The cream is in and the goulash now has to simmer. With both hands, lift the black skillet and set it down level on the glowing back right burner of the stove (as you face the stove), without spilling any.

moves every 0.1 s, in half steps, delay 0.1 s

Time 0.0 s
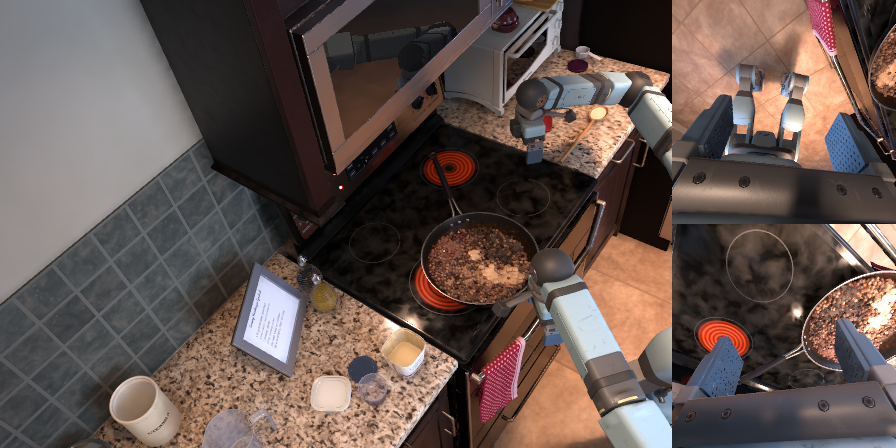C548 R576798559500600500508500400094e657795601 L555788420500600500492500600094e581757324

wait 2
R498502497498502501500
R494504492492506503500
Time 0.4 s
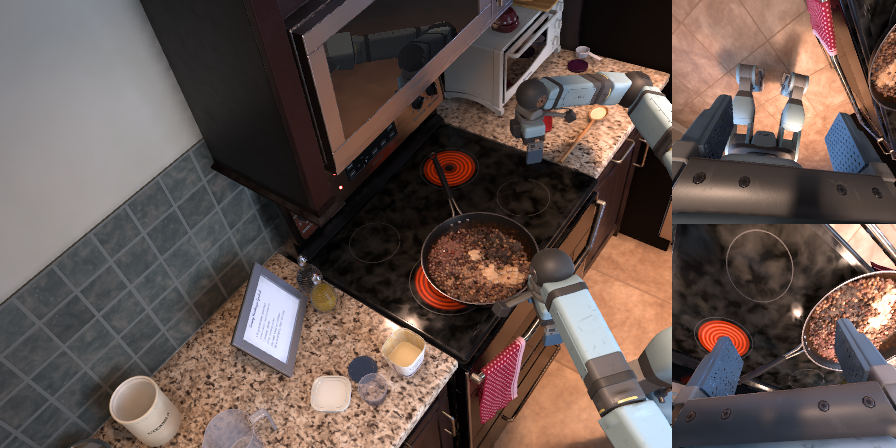C548 R576798559500600500507500400094e657795601 L555788420500600500492500600094e581757324

R491506489487510503500
R488506484482514504500
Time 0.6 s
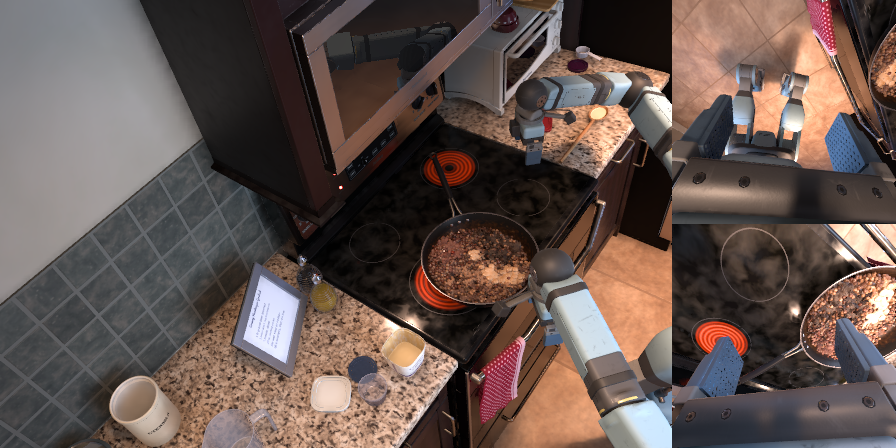C548 R575799558498600496505496400094e657795601 L556788419500600500492500600094e581757324

R483506478478518505500
R479506473474524505500
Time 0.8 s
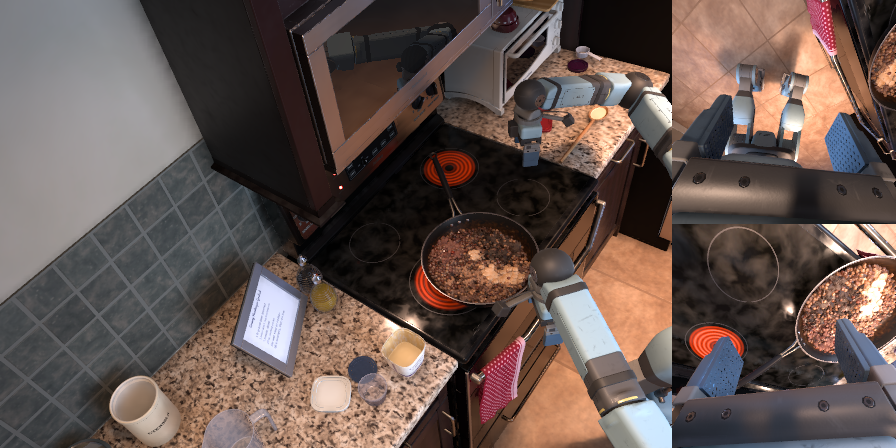C548 R574799556497599489499489401094e657796601 L556788420500600500492500600094e581757324

R475506471468528505500e502520499
R471504467462532504500e502524499
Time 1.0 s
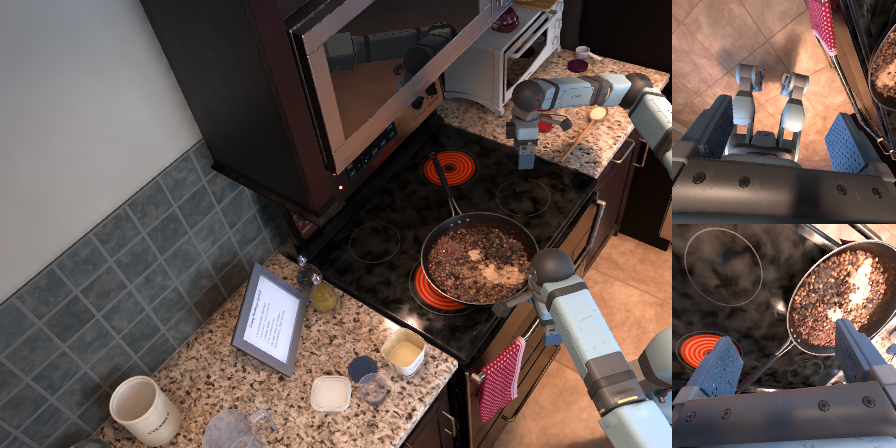C548 R571800553493598479489478403094e657796601 L556788419500600500492500600094e581757324

R467500462457536501500e499522498
R464494457450540498500e498522497
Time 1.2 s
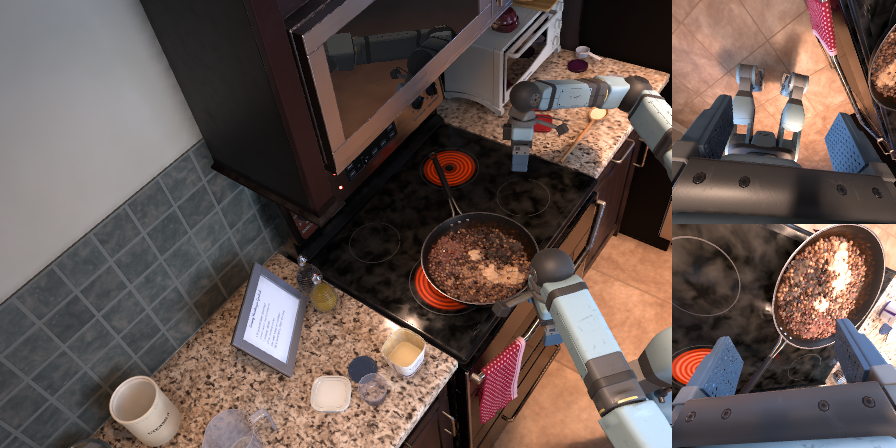C548 R568800549489593466477464410094e657799601 L556788420500600500492500600094e581757324

R458486457445544495500e498524497
R456480458439546490500e493526495
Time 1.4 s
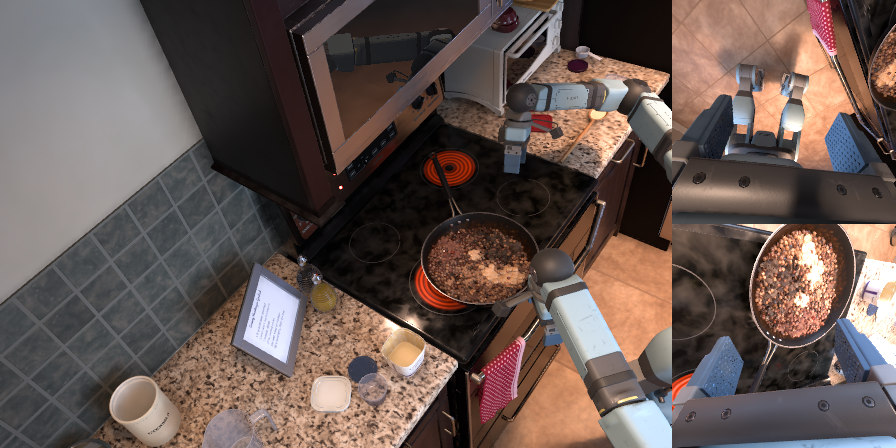C548 R564799544483585450463447423094e657801600 L555787420500600500492500600094e581757324

R452472459432548485500e493528495
R446466464427550479500e489530493
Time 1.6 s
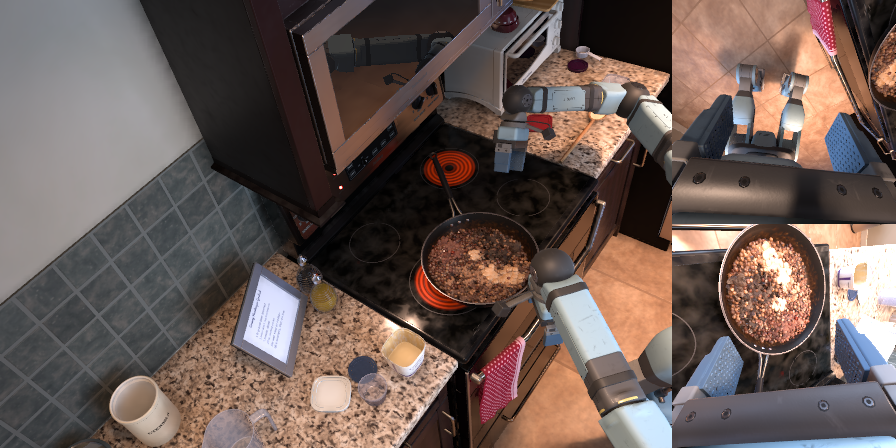C548 R559797540476572434448434446094e656804600 L556788419500600500492500600094e581757324

R442458472421550471500e489532493
R437452481415550463500e485536491
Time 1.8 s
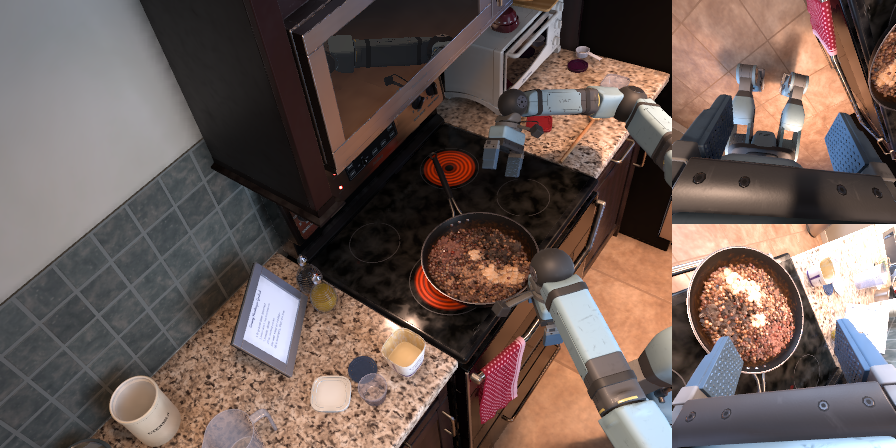C548 R552793536468554422434429478094e655806600 L556787420500600500492500600094e581757324

R431448491410548457500e483534491
R425446506403544452500e483532491
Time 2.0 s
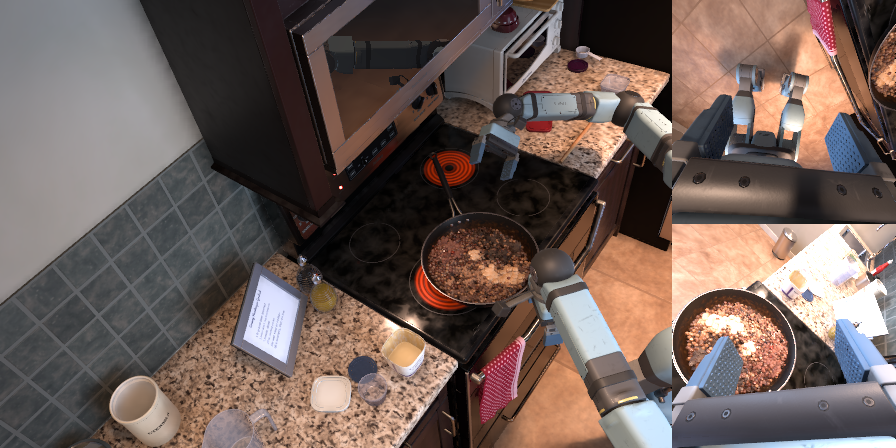C548 R545787534459532414422439514094e654810599 L556787420500600500492500600094e581757324

R422450518399540447500e479534489
R417458530396536442500
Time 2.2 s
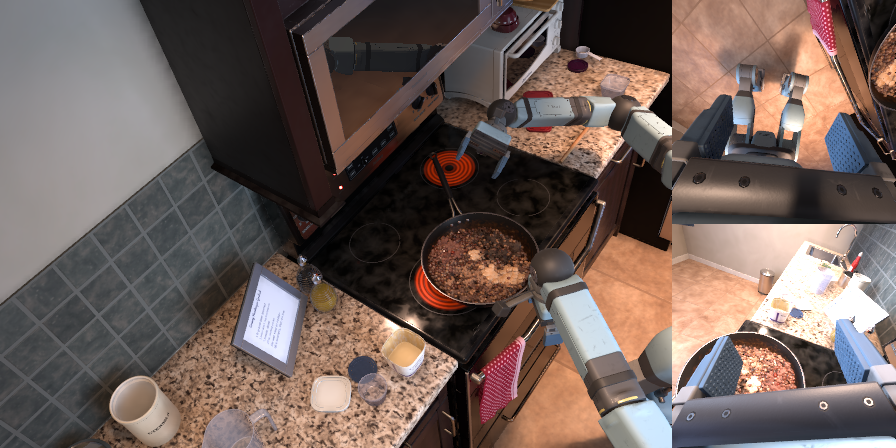C548 R537781535449508414418466546094e651813598 L556788420500600500492500600094e581757324

R411468542390532439500
R410482554385528438500
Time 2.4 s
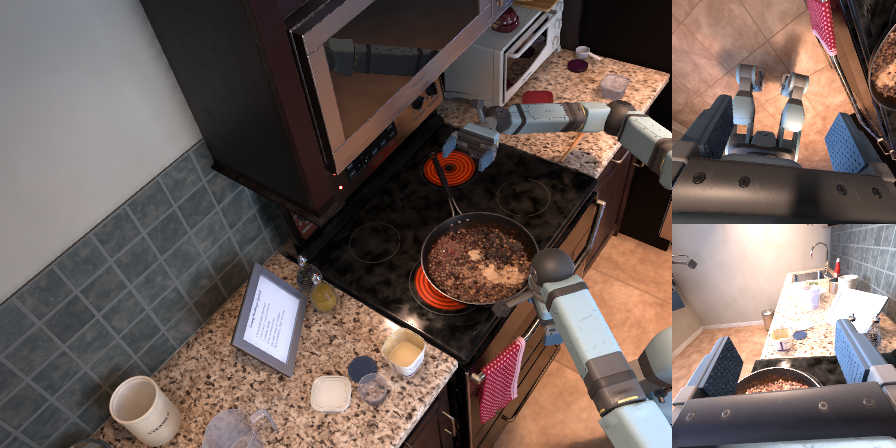C548 R527777539438488423422507562094e648816597 L556788420500600500492500600094e581757324

R409500559382524438500
R409520562381522436500
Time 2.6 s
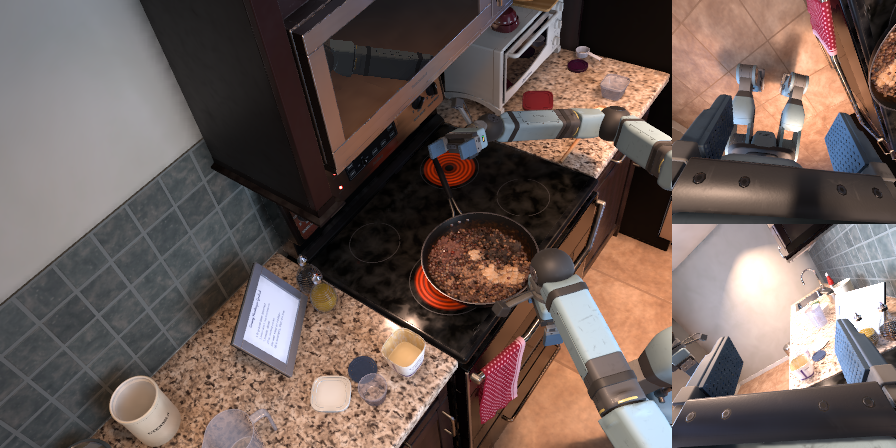C548 R517776545426473439435552555094e645819595 L556788420500600500492500600094e581757324

R410538561380520439500
R415552554381520443500
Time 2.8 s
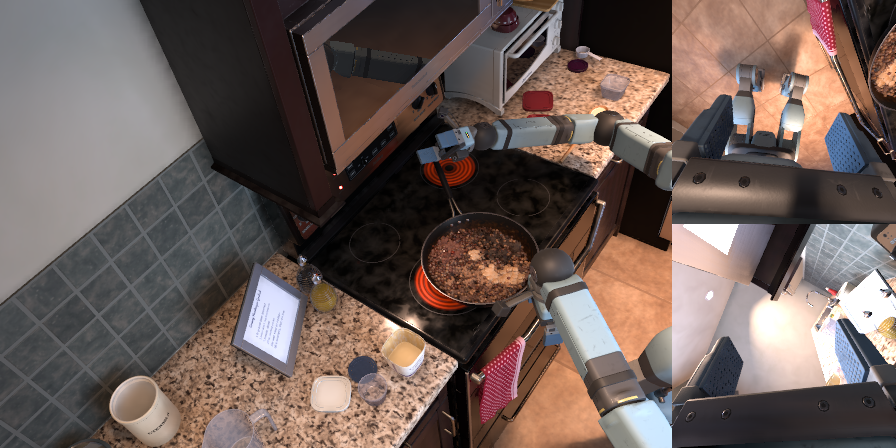C548 R507778552415468458455585528094e641821593 L556788420500600500492500600094e581757324

R422558544385520445500e456508484
R435556534395522451500e454492488
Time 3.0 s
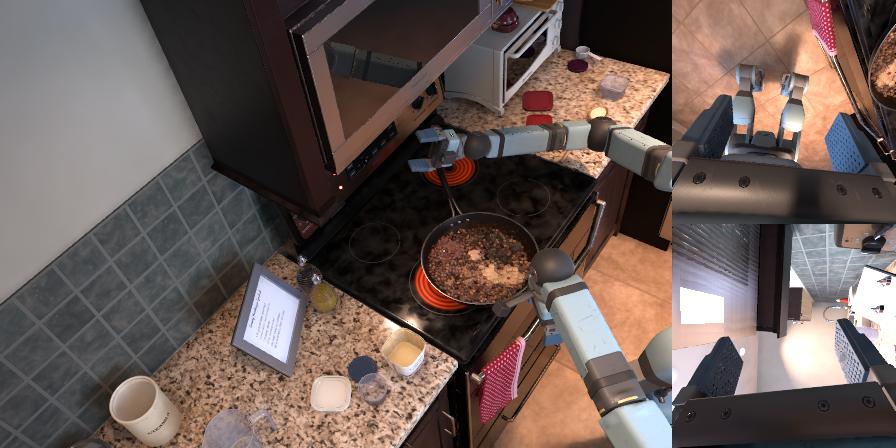C548 R498785557406473478476596488094e636824591 L555788420500600500492500600094e581757324

R450548524402526457500e456486489
R462546517409530460500e460480491
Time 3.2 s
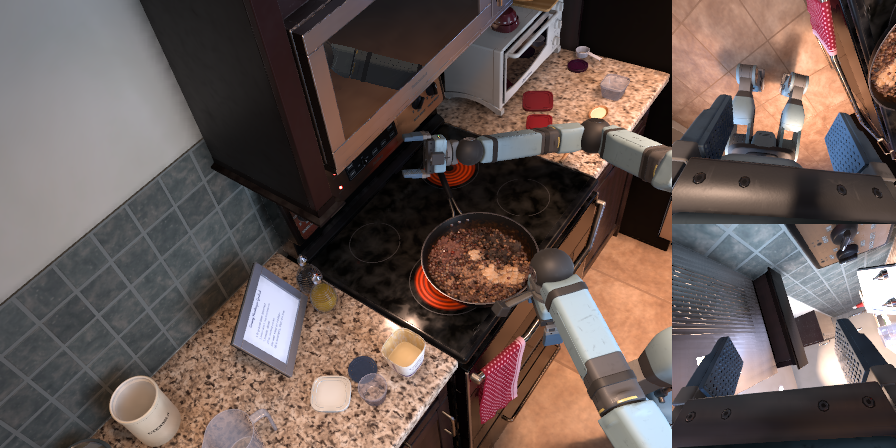C548 R491791561401486495490587453094e631823590 L555788420500600500492500600094e581757324

R475550520415534460500e462470494
R487558528418538461500e469468496
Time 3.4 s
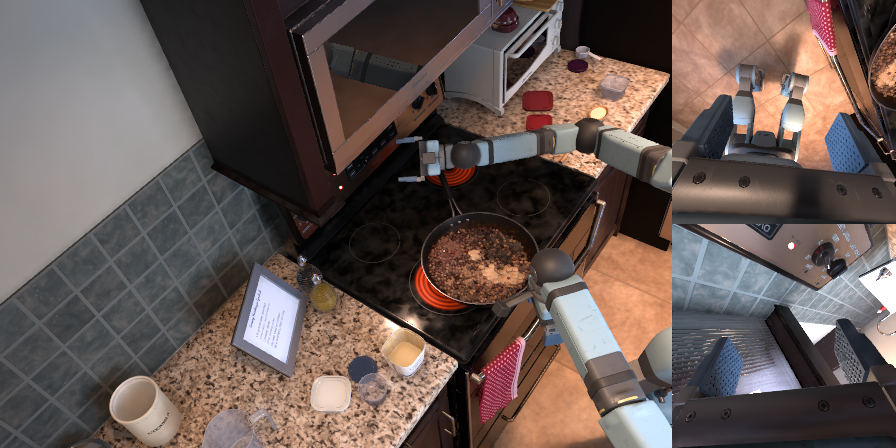C548 R487796563400502509494567426094e626821588 L555787420500600500492500600094e581757324

R498562540419544462500e477466500
R512564544422550462500e481464502
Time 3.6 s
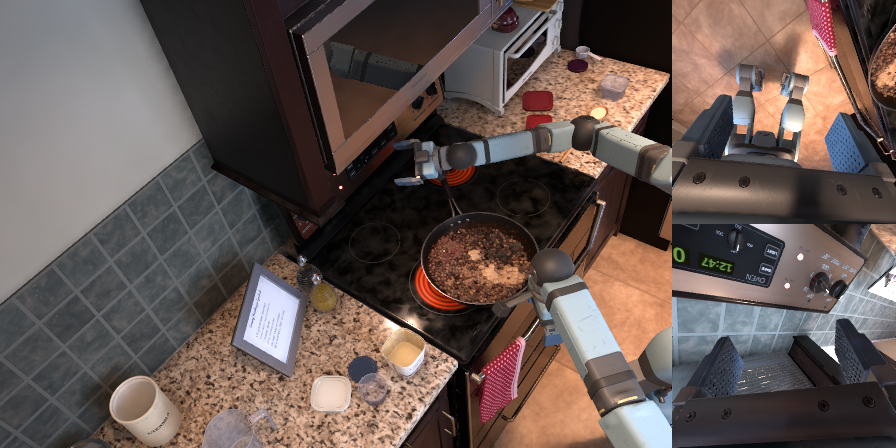C548 R486803566404521521490542410094e623818588 L555788419500600500492500600094e581757324

R526562546430554463500e484464502
R535558541437556466500e490466503
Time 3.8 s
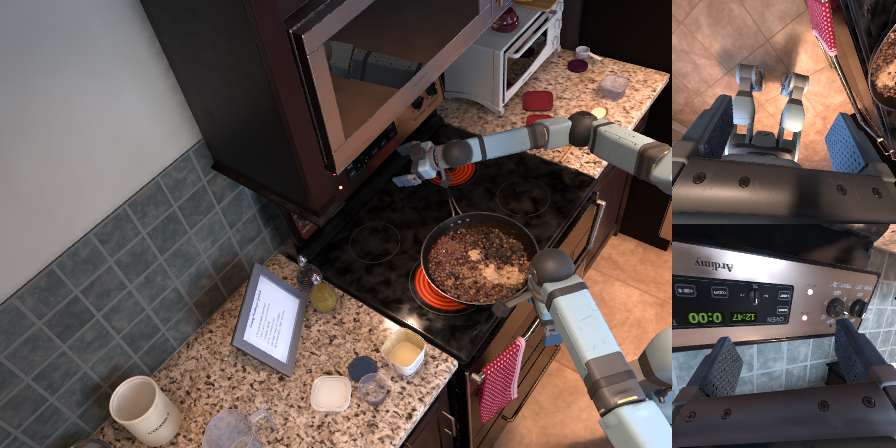C548 R488810571414542530475517405094e621814588 L555788420500600500492500600094e581757324

R543552538444556468500e492468503
R548542531450556468500e491470502
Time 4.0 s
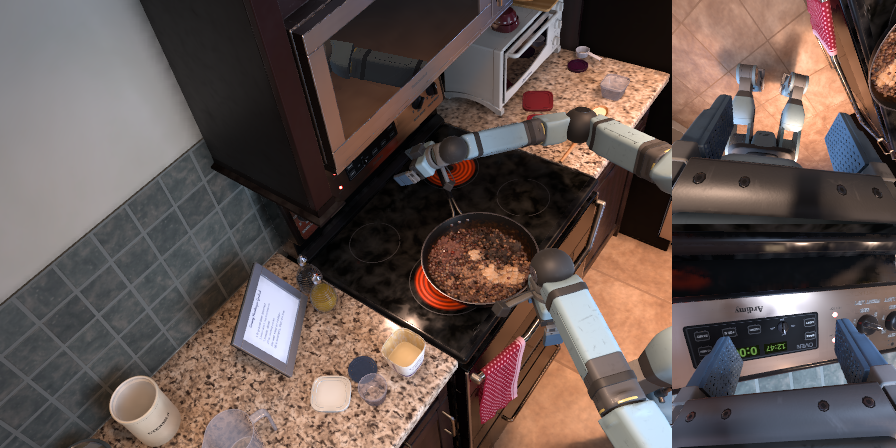C548 R492816576428559535456499410094e619810589 L556787419500600500492500600094e581757324

R553534525456556471500e494472502
R553528519465552472500e494474502
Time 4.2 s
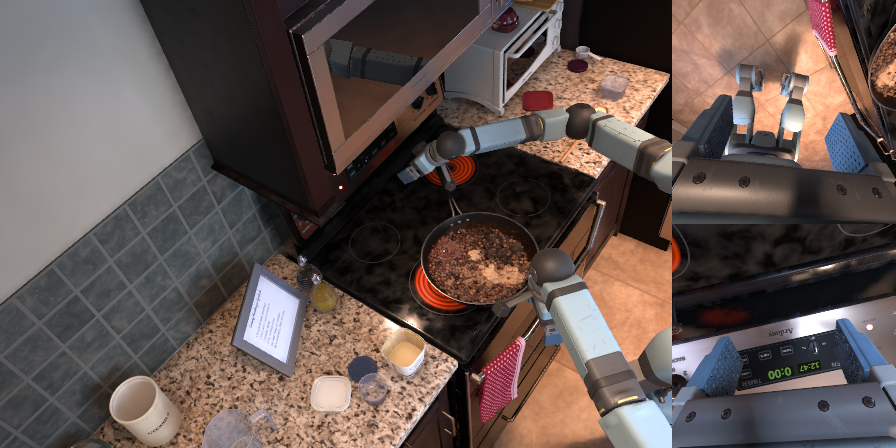C548 R498820579443574537437490423094e619807589 L555788420500600500492500600094e581757324

R552520515472548474500e493478501
R549512510477544477500e496480501
